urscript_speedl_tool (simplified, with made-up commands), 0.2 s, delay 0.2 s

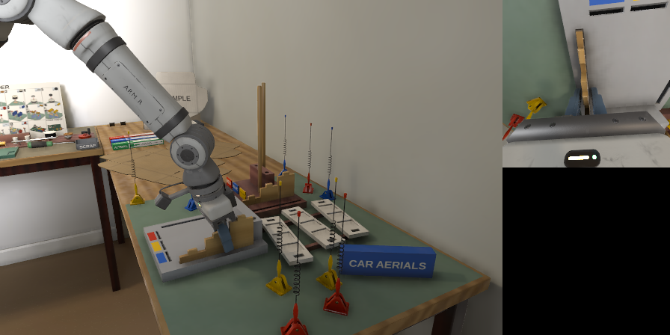R -60 390 649, 22 97 11, -44 0 90, 19. Base. Camera 431, 0 33 95, 100 1 0

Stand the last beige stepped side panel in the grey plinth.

speedl(in_tool([-0.030, 0.001, -0.118, 0.00, 0.00, 0.00]), a=5)
rq_move(211)
set_base([0.000, 0.000, 0.00])
